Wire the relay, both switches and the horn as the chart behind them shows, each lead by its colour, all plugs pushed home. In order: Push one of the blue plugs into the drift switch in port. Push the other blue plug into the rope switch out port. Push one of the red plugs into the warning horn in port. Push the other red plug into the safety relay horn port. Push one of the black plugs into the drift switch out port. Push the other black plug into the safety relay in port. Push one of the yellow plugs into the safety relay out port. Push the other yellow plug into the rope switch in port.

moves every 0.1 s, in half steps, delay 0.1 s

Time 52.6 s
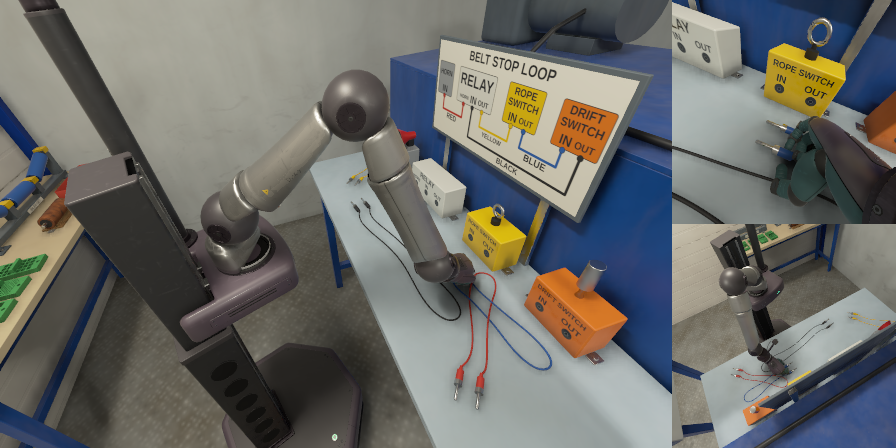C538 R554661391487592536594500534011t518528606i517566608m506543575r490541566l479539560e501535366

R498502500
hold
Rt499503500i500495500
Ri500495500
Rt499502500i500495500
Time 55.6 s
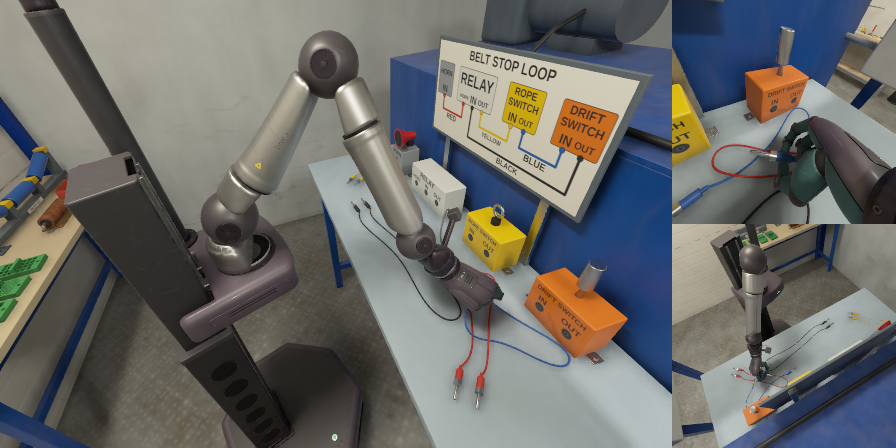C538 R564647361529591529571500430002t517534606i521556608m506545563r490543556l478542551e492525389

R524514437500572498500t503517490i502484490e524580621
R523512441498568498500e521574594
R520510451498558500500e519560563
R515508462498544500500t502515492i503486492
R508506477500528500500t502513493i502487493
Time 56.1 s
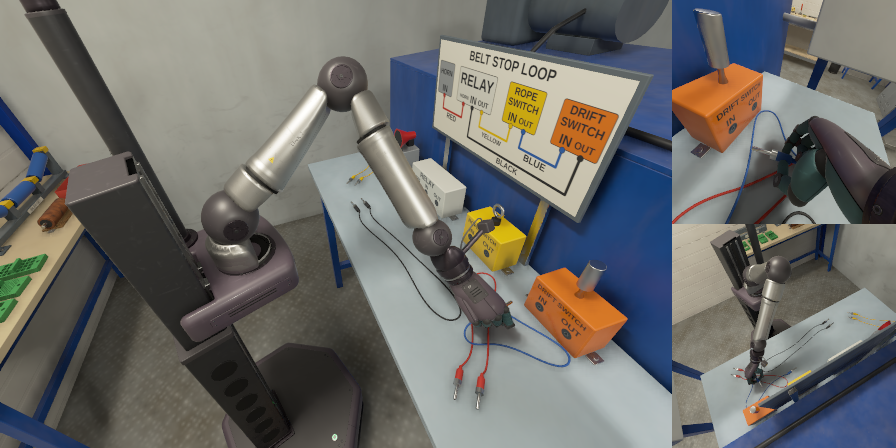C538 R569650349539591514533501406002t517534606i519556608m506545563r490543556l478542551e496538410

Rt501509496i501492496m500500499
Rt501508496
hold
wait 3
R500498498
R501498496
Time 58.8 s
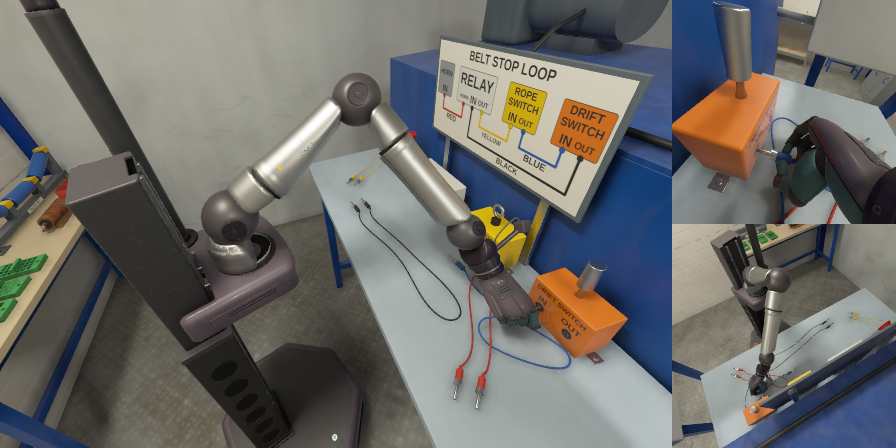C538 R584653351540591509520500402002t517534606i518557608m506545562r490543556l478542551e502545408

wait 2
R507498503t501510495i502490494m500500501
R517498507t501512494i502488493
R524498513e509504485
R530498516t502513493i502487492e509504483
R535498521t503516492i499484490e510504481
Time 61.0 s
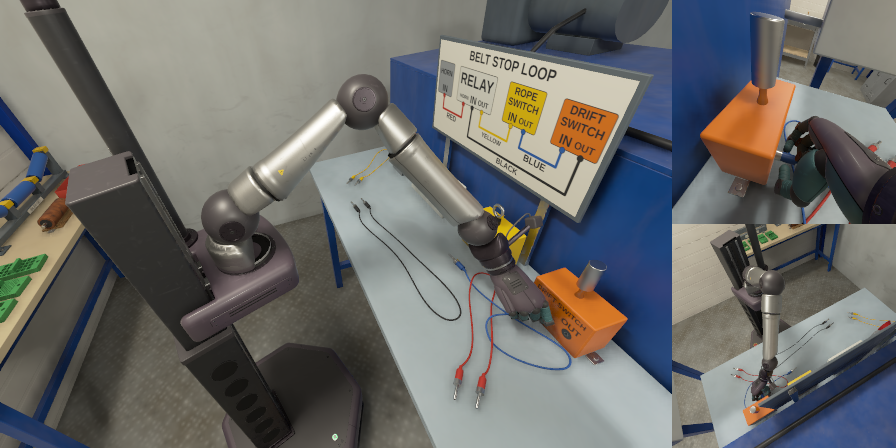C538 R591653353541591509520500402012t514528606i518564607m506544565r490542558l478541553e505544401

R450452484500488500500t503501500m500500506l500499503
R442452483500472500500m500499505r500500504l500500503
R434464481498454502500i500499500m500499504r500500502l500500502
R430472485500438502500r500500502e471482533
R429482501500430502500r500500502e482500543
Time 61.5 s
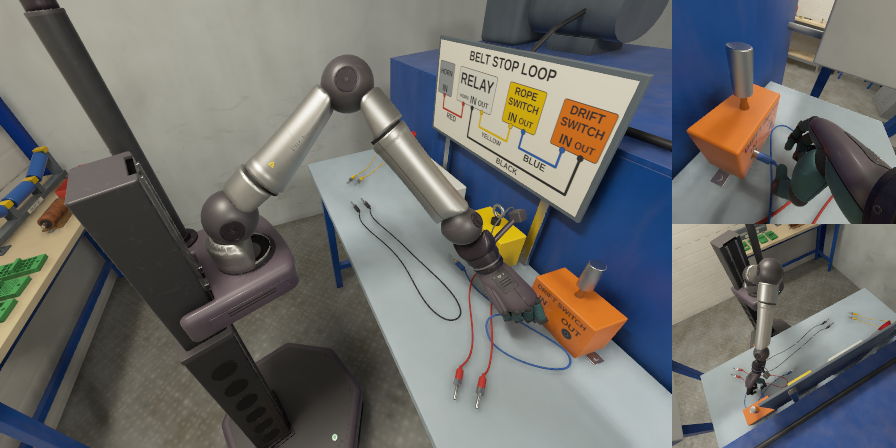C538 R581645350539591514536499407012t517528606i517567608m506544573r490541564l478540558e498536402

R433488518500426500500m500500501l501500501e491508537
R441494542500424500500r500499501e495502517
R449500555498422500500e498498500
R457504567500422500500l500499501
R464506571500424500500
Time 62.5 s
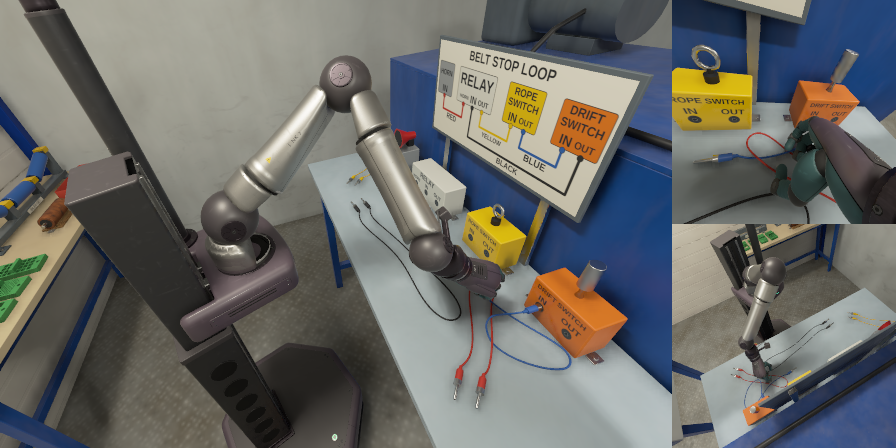C538 R564646372507592539599499485012t517528606i517566607m506543574r490540566l478539560e498537405

R512518578500428500500e527538497
R512514567500438500500
R508512554500450502500
R504506533500468500500
R501502516
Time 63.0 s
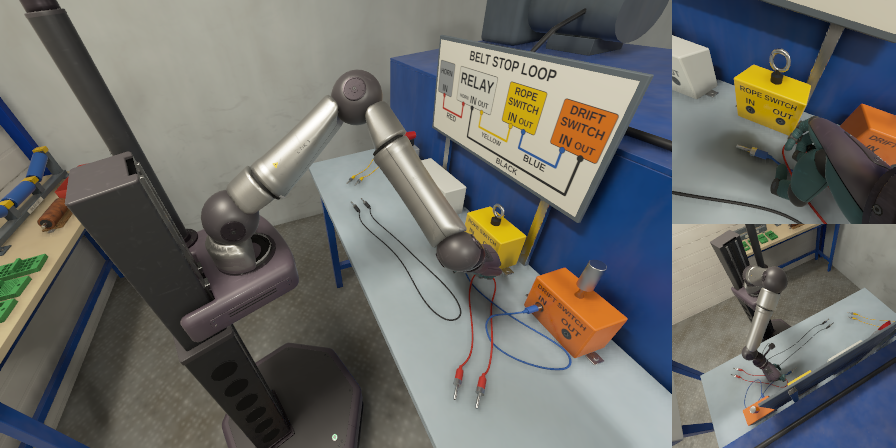C538 R565649386488592537595500530012t517528606i517566607m506543574r490540566l478539560e502543404

hold
hold
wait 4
R500518522
R498538540500502500500
R499550551
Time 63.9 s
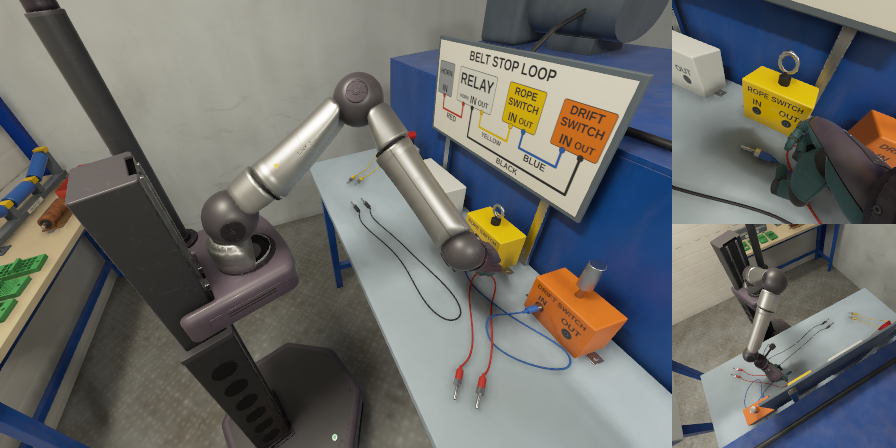C538 R565650388487592537594500534012t517528606i517566607m506543574r490540566l478539560e503544404

R498550540
R497546524
R498542510e515532507
R497530504
R498516500
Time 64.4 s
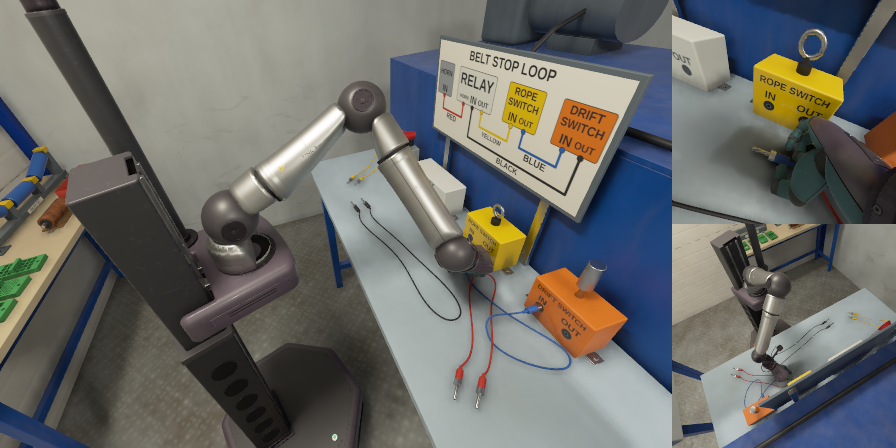C538 R565660395487592537594500533012t517528606i517566607m506543574r490540566l478539560e505549407

hold
hold
Rt500504501i501495501
hold
hold
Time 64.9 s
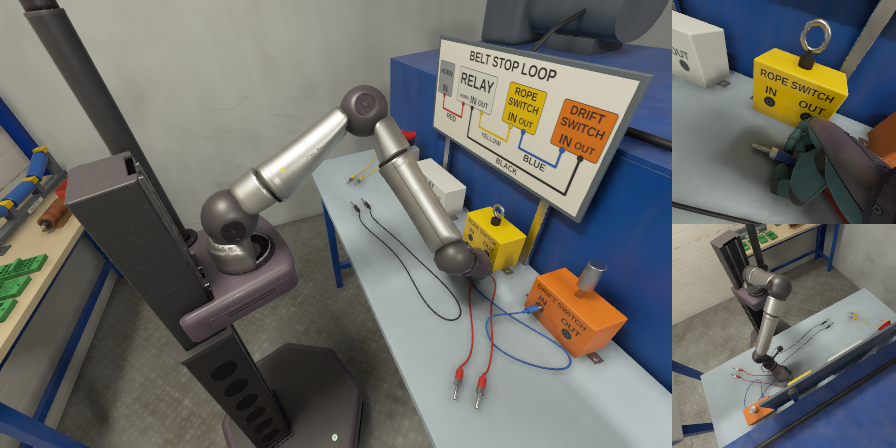C538 R565661395488592537594500533010t518529606i518564608m506543574r490540566l478539560e506551408

R498502500t499503500i500495500
Ri500495500
Ri500495500
Rt500498500i500499500
R496500499t500505498i501495497m500500498r500501499l501501499
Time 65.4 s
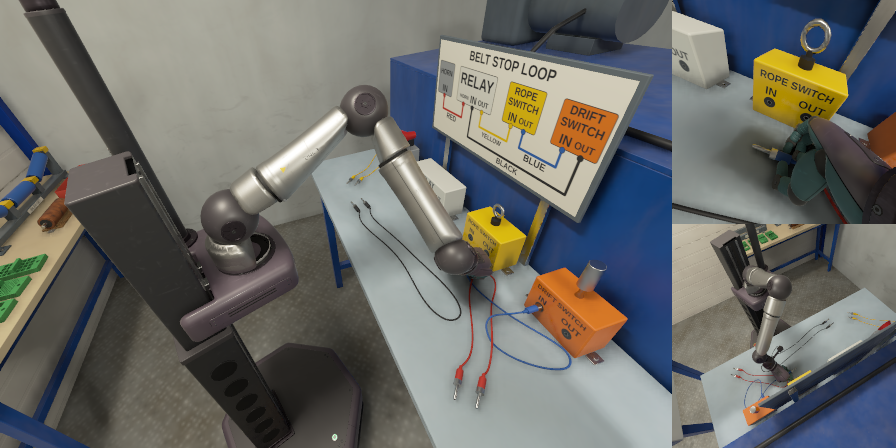C538 R566661396488592537594500533004t518532606i518559608m506543574r490540566l478539560e506551408

R494490497t501511494i502489493m500500497r500500497l501500497
R489476496t502516492i503486491m500500497
R481456494t502512494i503488493m500500497r500500497l501500497
R471444492502502500500t501509497i502490496m500500497r500500497l501501497
R469448490502516500500t500506498i501493497m500500497r500500497
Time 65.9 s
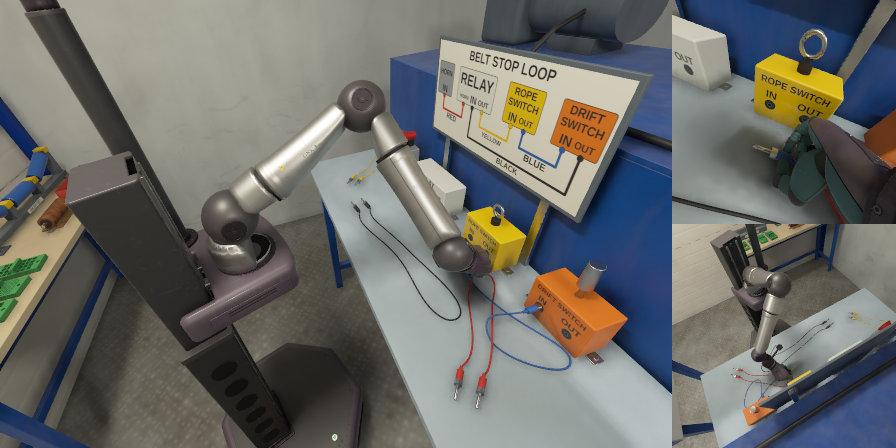C538 R564657395488592537594500533001t518535605i519557607m506544570r490540563l479539556e504548408

R474462489502534500500m500500497r500500497l500500498e464456520
R481478492500552500500m500500497r500500497l500500498
R487488493500564500500m500500497l500500498
R487494493502570500500
R487496493502572500500t501507496i501492496m500500497r500501498l500501498
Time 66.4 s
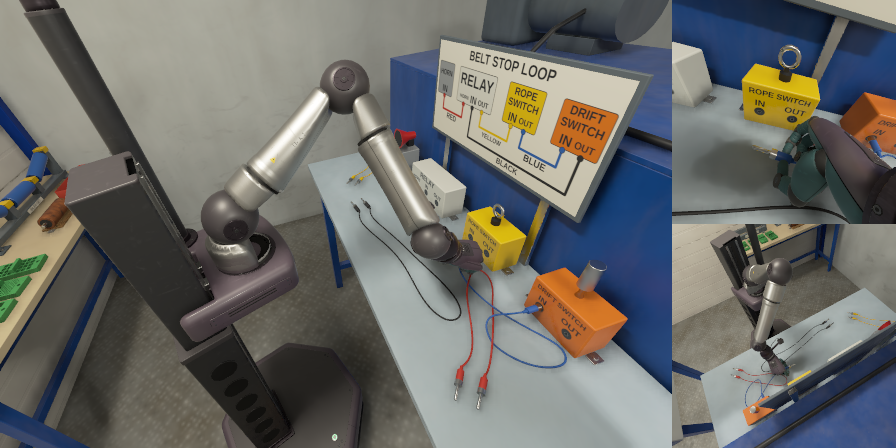C538 R560651394499592539600499505002t517534606i518557608m506544566r490540558l479540553e497539411

R487496493502574498500i501493496m500501498
R489496494500572498500m500501498
R489498494500574498500t501508496i502491495m500501499r499501499l500501499
R489498494500572500500t501510495i502490494r499502499e443510577
R489498496502574500500t502511494i503488493e438524590
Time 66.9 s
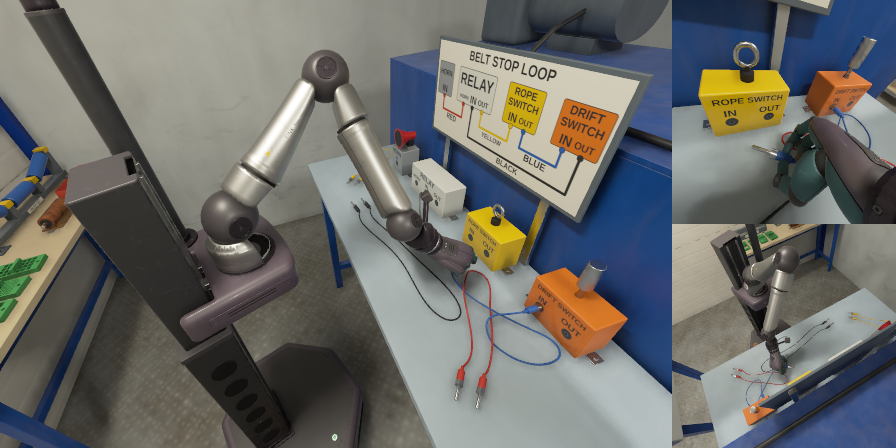C538 R559651392519591536590499456002t518534606i518557608m506545563r490541556l478541551e488536421

R491498496502572500500t502513493i503487492e436532592
R490498498502574498500t502514492i502485491r500501500e440534582
R493498497500572498500i499487492e447528563
R493496497500572498500t503515492i503486492
R493496497500570500500e476502518
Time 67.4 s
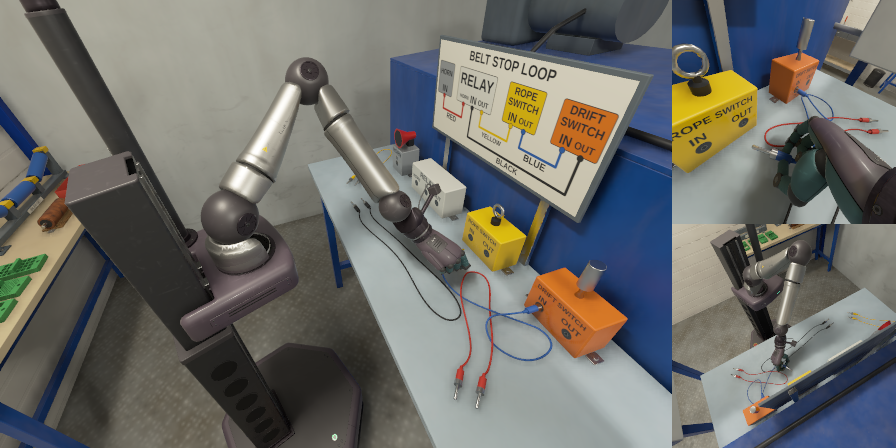C538 R558651391535591524557500418001t517535606i519557607m506545563r490543556l478541551e476541437

R493498497500560500500t502514493i502487493e492492500
R494498497500546500500t502511494i502489494e502488490
R496498497500528500500t501507497i501493497m500500499r500501499l500501500
Rt501506497
R498498498500506500500
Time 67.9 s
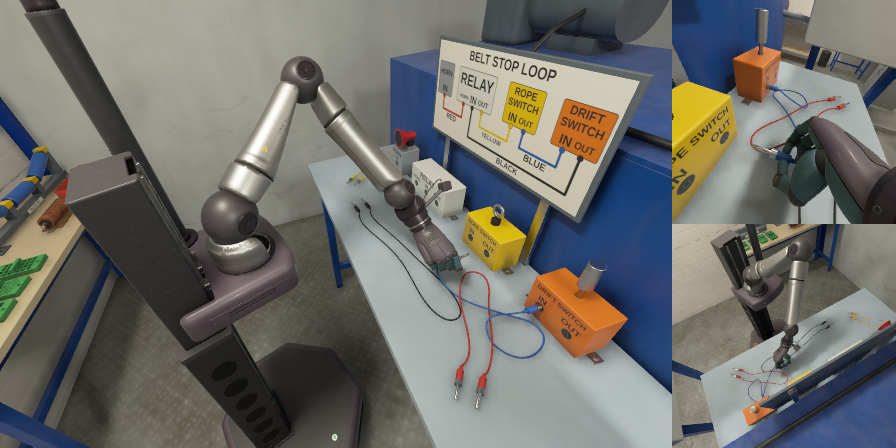C538 R557650391541591511525500403002t518534606i518557608m506545562r490543556l478542550e473540439

Ri501493496
hold
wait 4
R524508504499502506500e531496475
R547514511498502510500e556494452
R561516514498502510500e566492439
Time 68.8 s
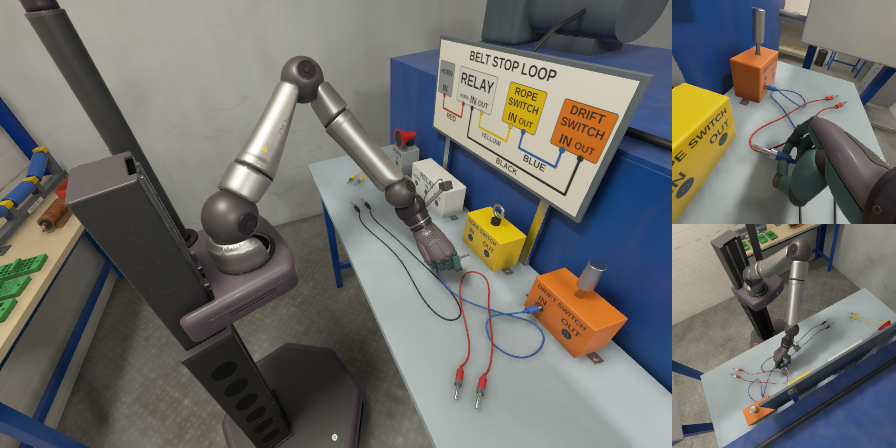C538 R557650391541591510523500403002t518534606i518557608m506545562r490544555l478542550e474540438

R555512512499502508500e558494442
R541506510e543498455
R533500508e533500468
R529500506e525502474
R528498505e522502480
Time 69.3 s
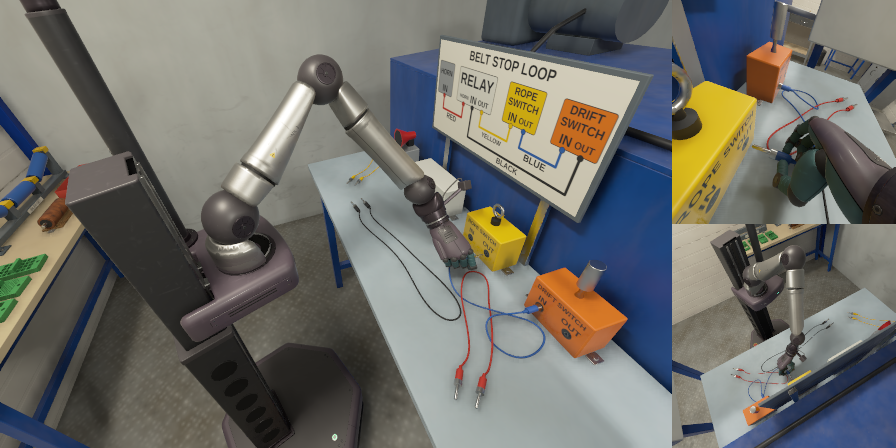C538 R567653393536593508522500402002t518534606i518557608m506545562r490544555l478542550e485539428

R520500504
hold
hold
hold
hold
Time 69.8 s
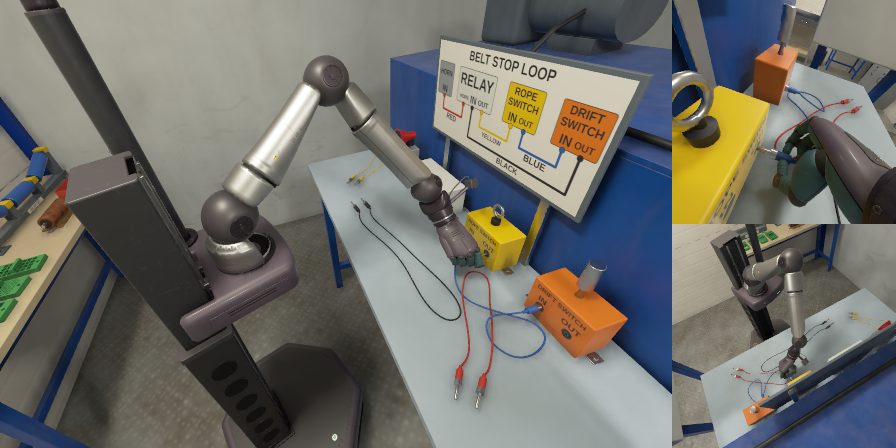C538 R571653394536593508522500402002t518534606i518557608m506545562r490544555l478542550e487539425

R506498501t502510495i502490495m500500501l500499501
R515498505t502511494i502490494
R523500508t502512494i503488494
R528500511t502514493i503487493l501500500e519508483
R534500517t503516492i502485491e522508480
R531498518t503518490i498482487e521506477
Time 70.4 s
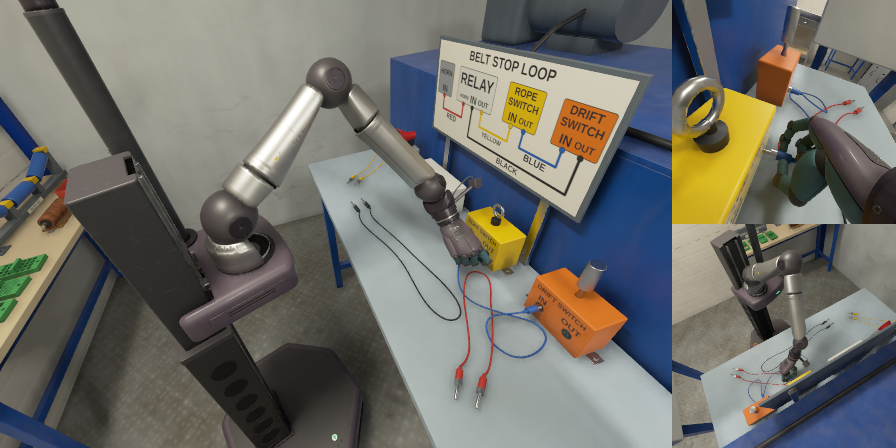C538 R574653395536593508522500402001t517535605i521557608m506545563r490544555l478542551e489540424

R532498516t506520488i505481487
R535498517t506521487i505478485
R534498517t506523485i505477483
hold
Rt506523486
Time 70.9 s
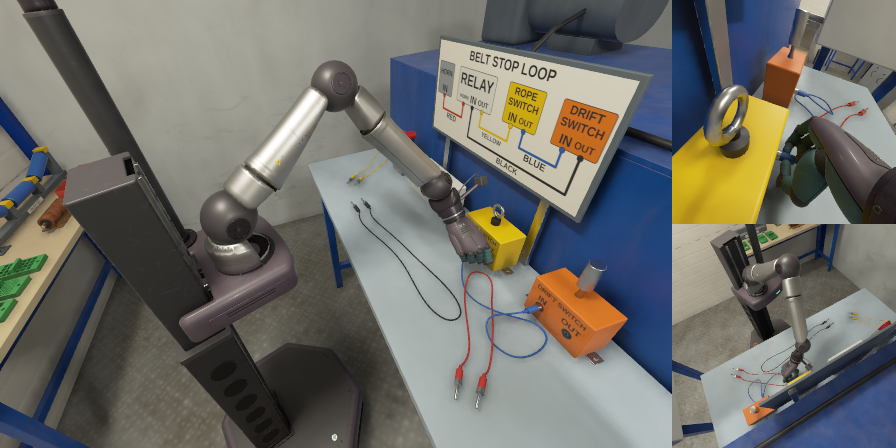C538 R578653396536593507521500402000t514536604i519557607m506545563r490544555l478542551e492541421

hold
hold
R506500503t504512494i503487493
R500498498t501500500i500499500
R498500498t500498500i500502500
Rt500496500i500503500
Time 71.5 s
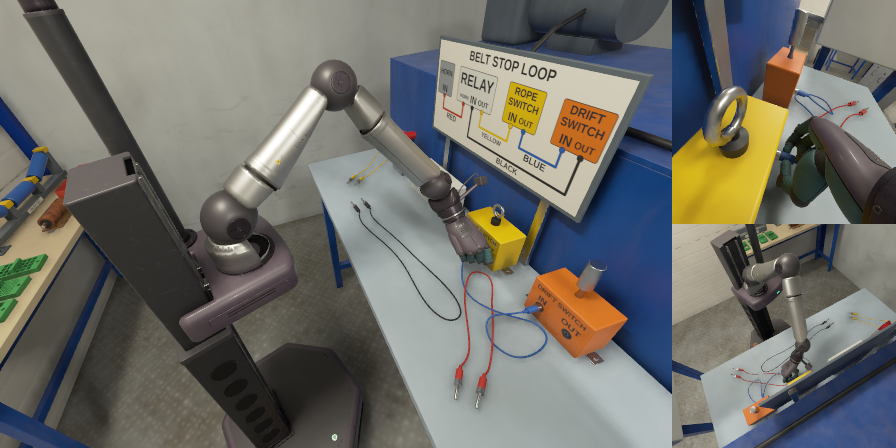C538 R578653396536593508521500402001t514536605i518559608m506545563r490544555l478542551e492541421

Rt500492501i499507499m500499503r500499502l500499501
R496496497t502491502i499507499m500500506r500497504l501497503
R483478495t503495502i499505500m500500506r500497505l501498505
R467460490500502500500t503499500m500500506r500498507l500499503
R454452487500510500500i500500501m500499505l500500502
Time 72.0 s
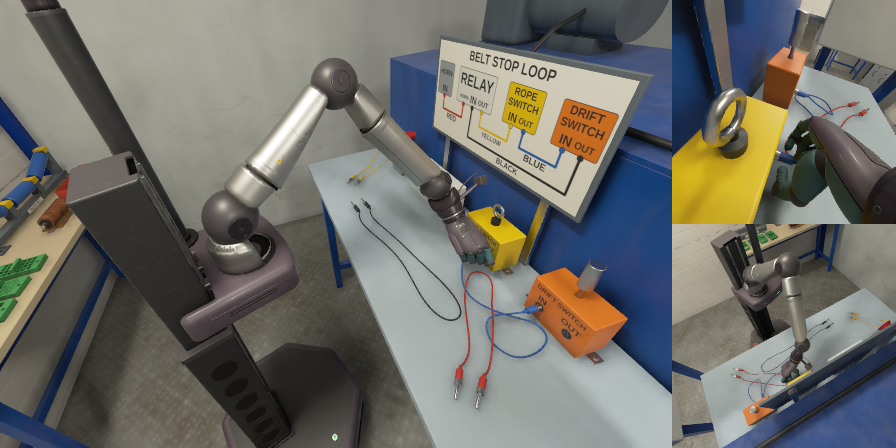C538 R577652396536593508522500402014t516526607i517567607m506544569r490541560l479539555e492540420

R446454486500524500500t501501500i500499500m500499505r500500504l500500502
R438464482500542500500r500500502
R435474478500556500500r500500502e487480491
R439480468500566500500l500500502e503490482
R449486456498570500500e521496463
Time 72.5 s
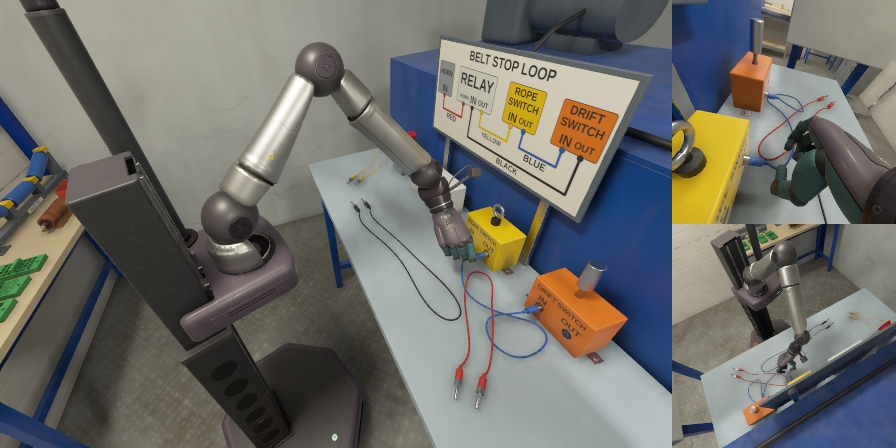C538 R566644393537593500499500400012t517527607i517566608m506543574r490540565l478539557e485532419

R466490443498572500500e541506447
R479496431500572500500l501500501e553514433
R488498422500572500500l501500501e561520424
R491500419500572500500e562524418
R493500417500572500500e561530412
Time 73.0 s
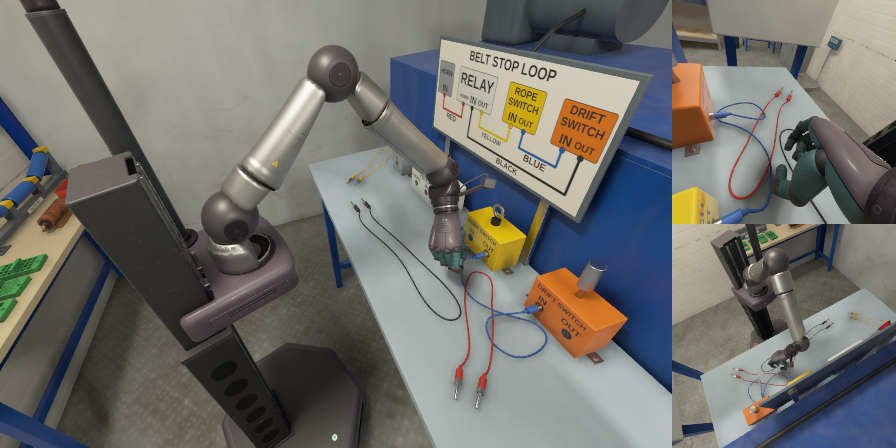C538 R560643380533593481451500413012t517528607i517566608m506543574r490540566l479539559e492532409

R493502417500572500500e558534407
R495502418500572500500e555538403
R493504417500572500500e552544398
R493506417500572500500e546548395
R493506417500572500500e541552392
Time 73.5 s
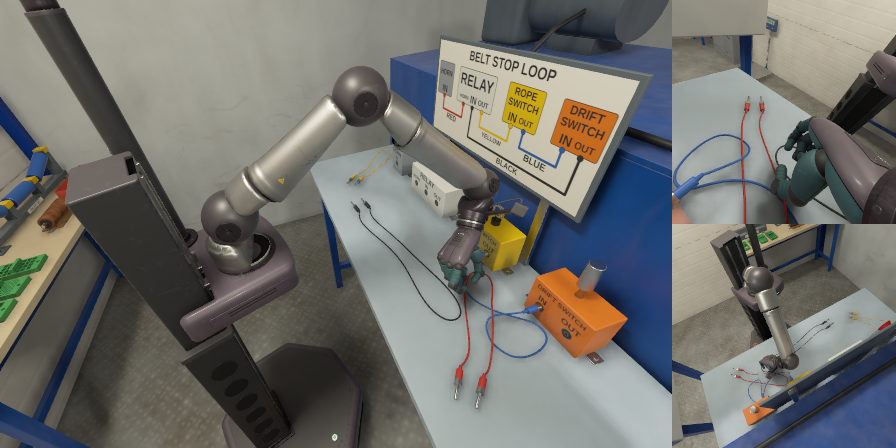C538 R558643363520593467415499447012t517528607i517566608m506543574r490540566l479539559e503539391

R493508417498572500500e535556391
R495510418498572500500e529562388
R495512418498572500500e523568388
R496514416500572500500e517572397
R494514415500570500500e511574400
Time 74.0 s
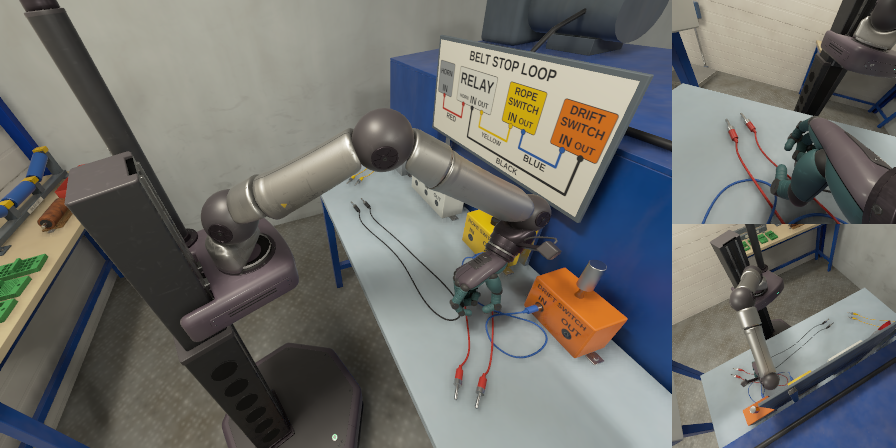C538 R557645346501592461400499495012t517528607i517566608m506543574r490540566l479539559e510550369

R494516415500570498500e505576401
R493516417498570498500e498580402
R493516421498568498500e494580411
R492512433498558500500e493574429
R494508448500544500500
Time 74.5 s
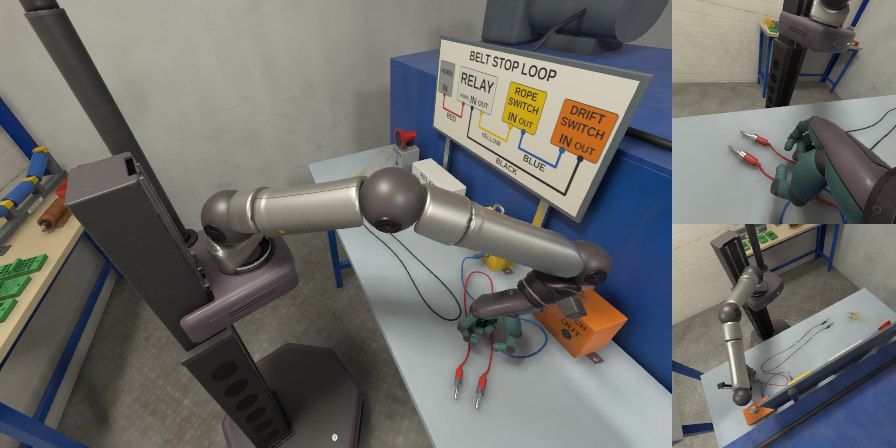C538 R556649330483592465409500542012t517528607i517566608m506543574r490540566l479539559e511565349

R496504469500526500500
hold
hold
hold
hold
hold
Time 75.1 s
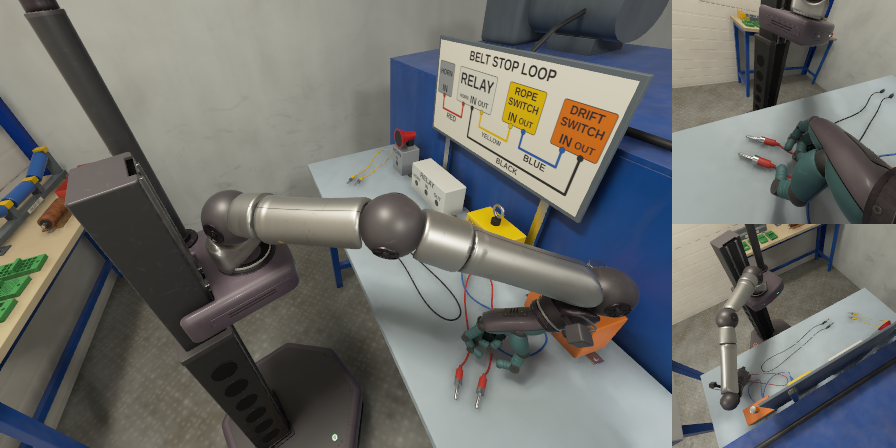C538 R555650324478592468417500556012t517528607i517566608m506543574r490540566l479539559e511573342

hold
R496498501
hold
R496498501
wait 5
R474504499499496496500
R447512498495490493500
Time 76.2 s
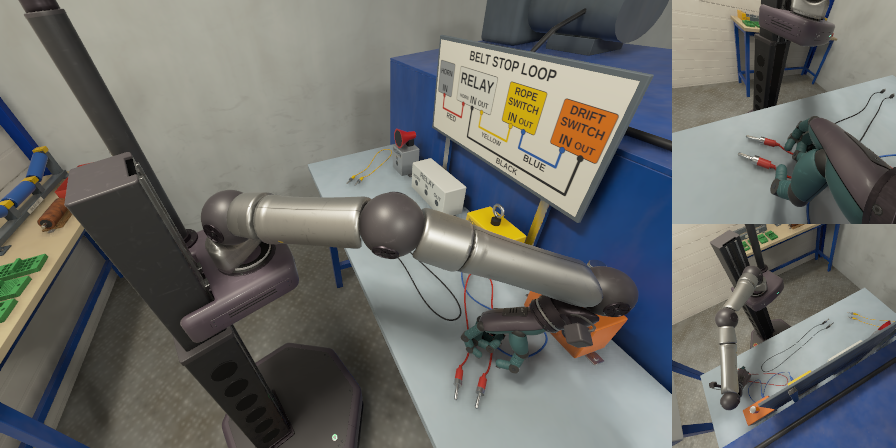C538 R555650325478592468417500556012t517528607i517566608m506543574r490540566l479539559e511572342

R421520497494484489500
R415526498494482487500
R435532498496486489500
R463536501497492493500
R485538501498496498500
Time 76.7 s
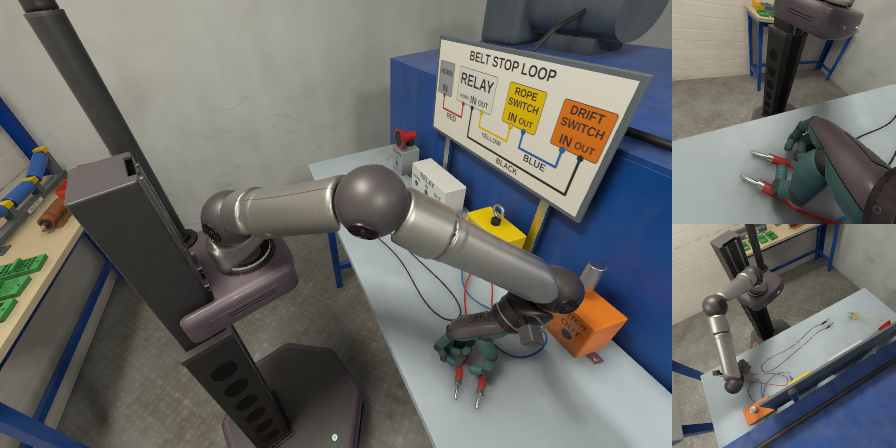C538 R542655324488592462412508547012t517528607i517566608m506543574r490540566l479539559e503557337

R494536501
R491526502
R489516504e498512487
R489510506505500507500e499526482
R491512504509500516500e507546483
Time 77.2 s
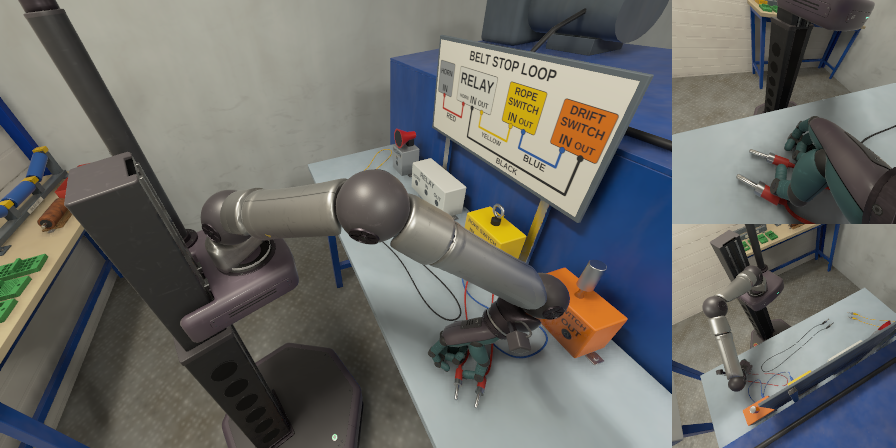C538 R541660324489592462412509546012t518528606i517566608m506543574r490540566l479539559e503559336

R494508501509500516500
R496504501
hold
Ri500501501
hold
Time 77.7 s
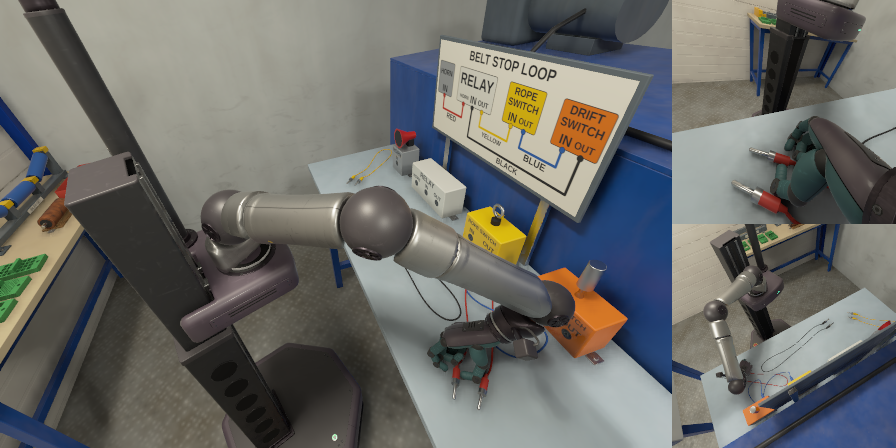C538 R540661325483592466411501546012t518528606i517565607m506543574r490540566l479539559e504564334

hold
Rt499505500i500496500
Rt500505500
Ri501495500
Ri501496500
Ri500496501
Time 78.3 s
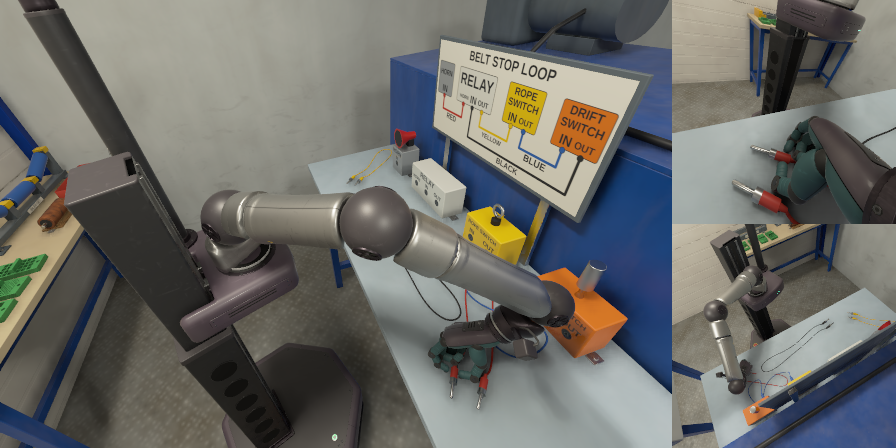C538 R540661325482592466411500546006t518532606i518562607m506543574r490540566l479539559e504564334

Rt499498501i500496501
Rt499496501i500498501
Rt500505498i501496498m500500499r500500499l500500499
Rt501512494i502491494m500500497r500500497l500500497
Rt502517492i503487491
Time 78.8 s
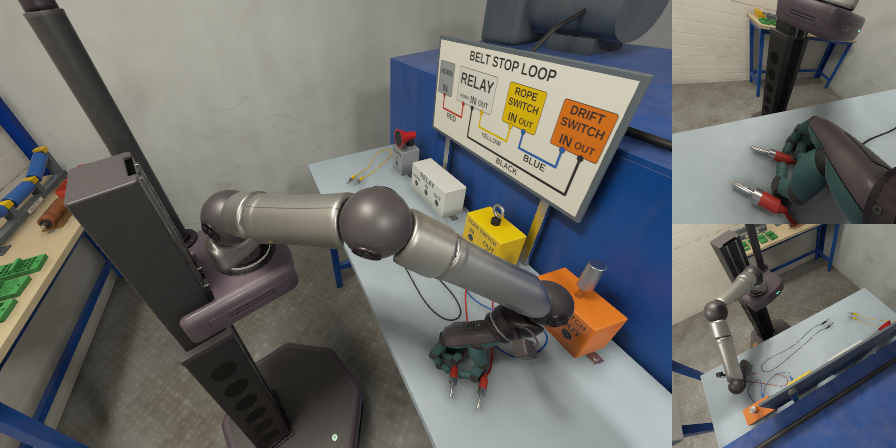C538 R540661325482592466411500546005t518531606i519558608m506543574r490540566l479539559e504564334

Rm500500497r500500497
R498498502t501515493i503486492m500500497r500500497l501501498
R498486502i503486493m500500497l501501498
R498472502m500500497r500500497l501501498
R497450506t501512494i503487493m500500497r500500497l500500498
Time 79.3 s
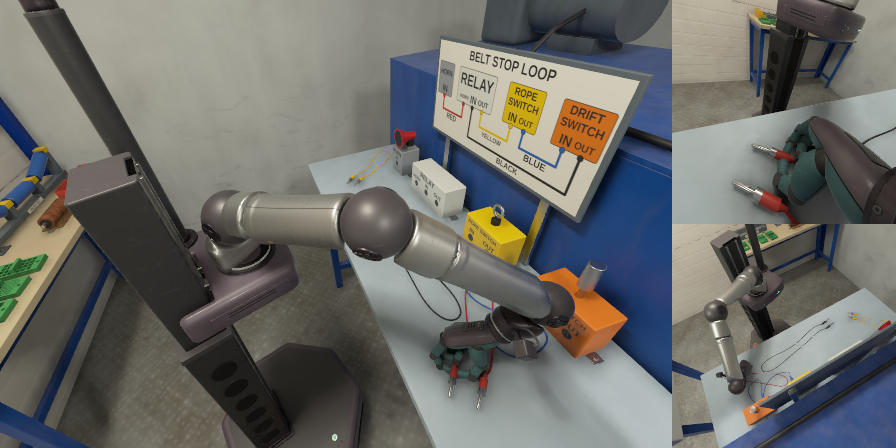C538 R540661325482592466411500546000t518535605i519557607m507543569r490540561l479540555e504564334

R495436517500496498500t501508496i502491495m500500497l500500498
R489438557503484494500t500505498i501493497m500500497r500501497l500500498
R483448601508468489500m500500497l500501498
R480460639511458486500
R477466654511452484500t501507496m500501498r499501499
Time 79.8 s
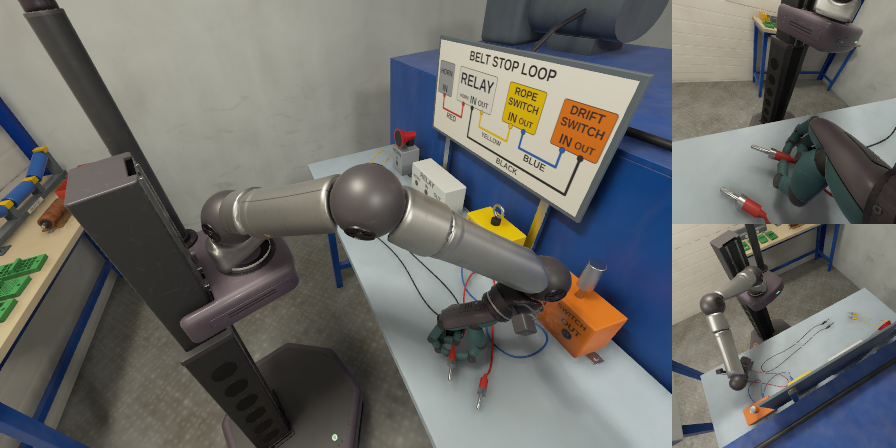C538 R539651332487593466408502540002t518534606i518557607m507544565r490541557l479540552e501554336

R476468660511452484500t501509495i502491495l500501499
R473470662513450484500t501511494i502489494r499501499
R473470662513450484500t501512493i502488493m500501500r500502499
R473470662514450482500t502514492i503487492
R475470662514450482500t502515491i503486491
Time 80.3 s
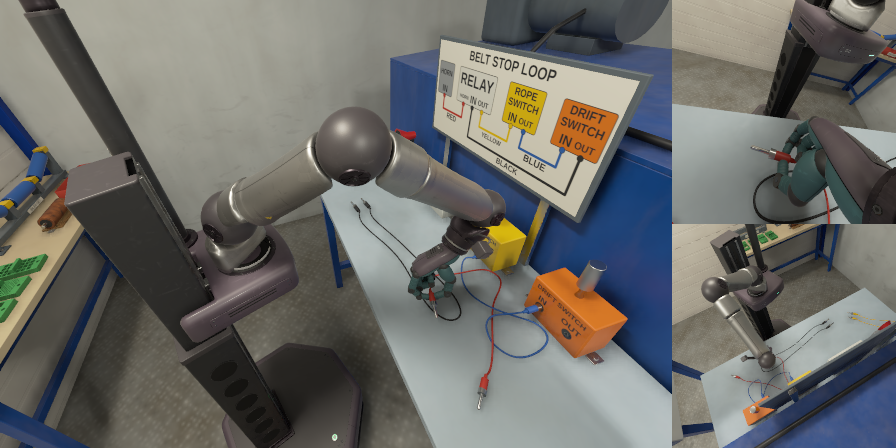C538 R536645364508596473401511507002t517534606i519557607m507545563r490542556l478542551e498540347

R476472660514450482500
R476476660513450484500t502516491i503484491
R476480660513450484500
R478484661513450484500
R478488661514450482500
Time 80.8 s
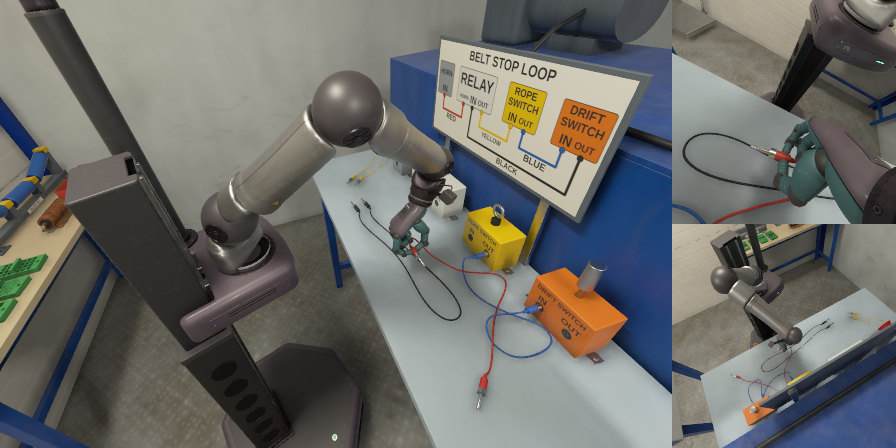C538 R532640397527595487406523475002t518534606i519557607m507545563r490543556l478542551e498533360

R478490661514450482500t502515492i502486492
R478494661514450482500t501511495i501490495m500500499
R478498661514450482500t501508497i501493497
R478502661514450482500
R478504661514450482500t501508496
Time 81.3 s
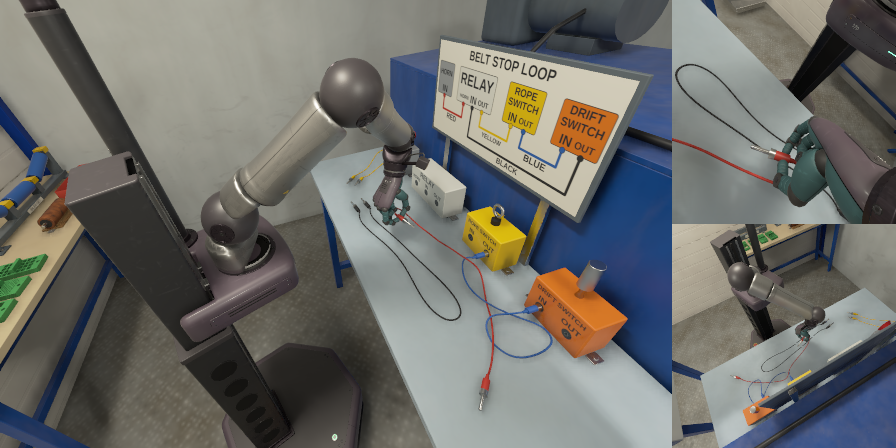C538 R529638430539592507424537447002t518534606i518557608m507545562r490543556l478542551e500533376

R478508659514450482500
R480512659514450482500
R480516659514450482500
R482518659514450482500
R482522657514450482500t502510495i501491495m500500501
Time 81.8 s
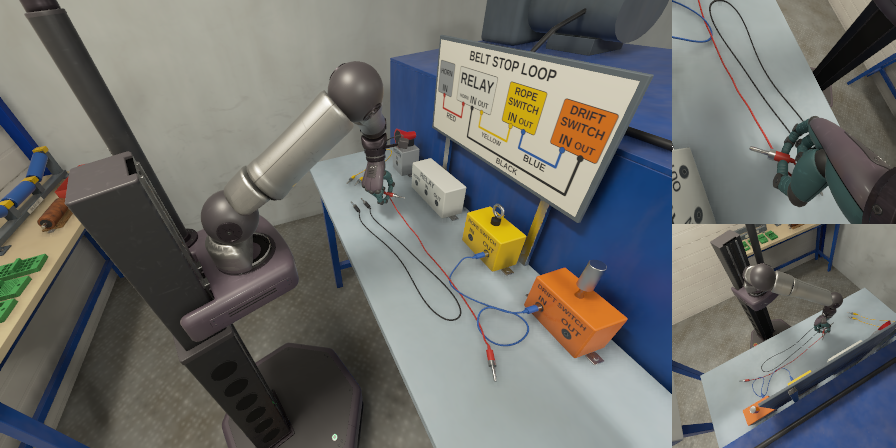C538 R525640463543585530451550429002t518534607i520557608m507545562r490543556l478542551e502538396

R482524657514450482500t502512494i501489494
R482524657514450482500t502514493i501488493
R482524657514450482500t502515491i502487491
R485524656514450482500t502517490i502485490
R485524654514450482500t502518490i501484490
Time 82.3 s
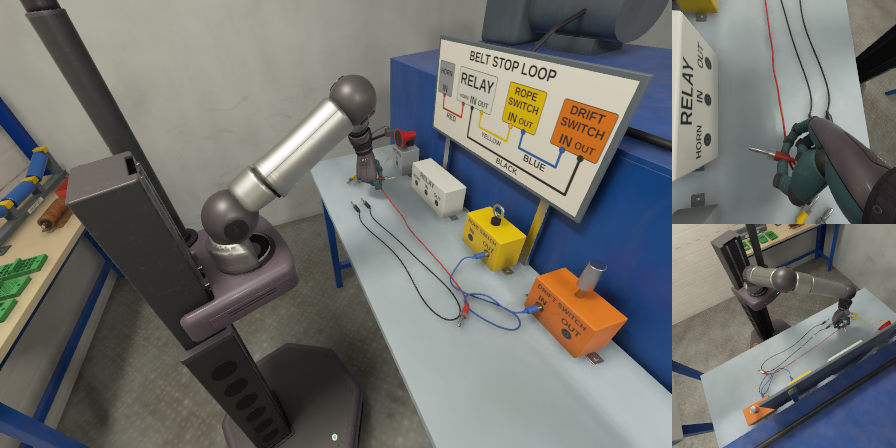C538 R521645497539577551484560422002t518534606i521557608m507545563r490543556l478542551e500548416

R487524646513452484500
R487520622511460486500
R491514592508470489500
R496506552505482493500
R499502524
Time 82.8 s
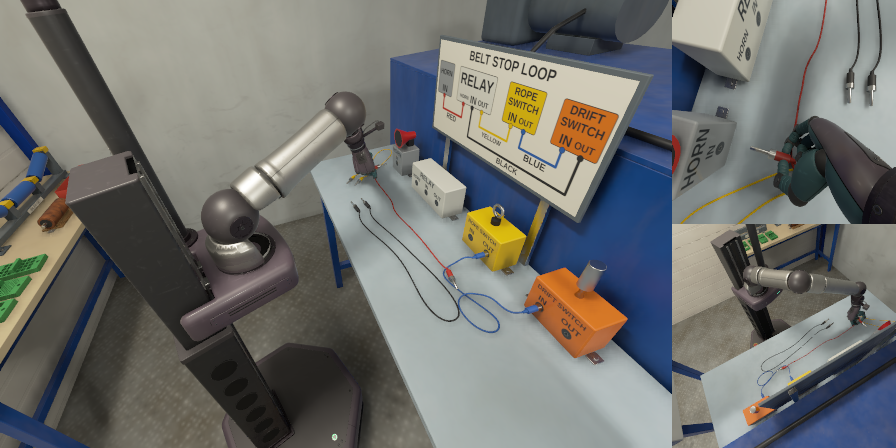C538 R518649525528569567514566426001t517535606i519557608m507545563r490543556l478542551e495560431

Rt502514493i502487493m500500499
Rt501509496i501492496r500500499
Rt501508496
hold
hold
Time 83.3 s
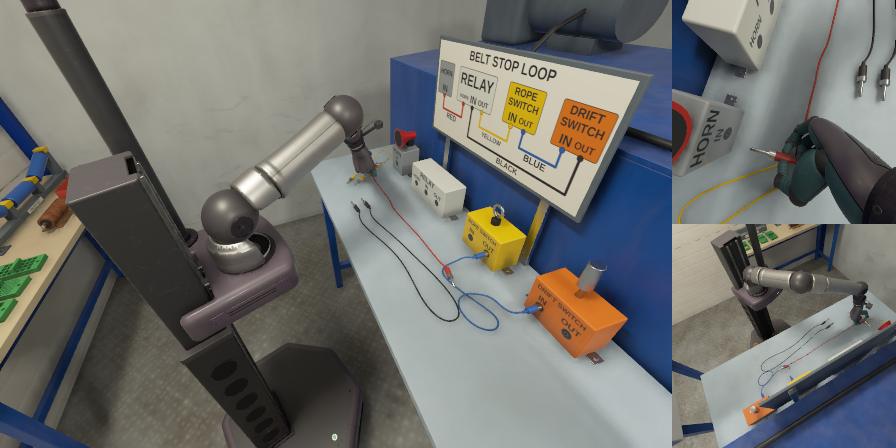C538 R518650529526568569518567428002t517534607i519557608m507545562r490543555l478542551e495562433

hold
R501496494
hold
R501496494
R501498496
hold
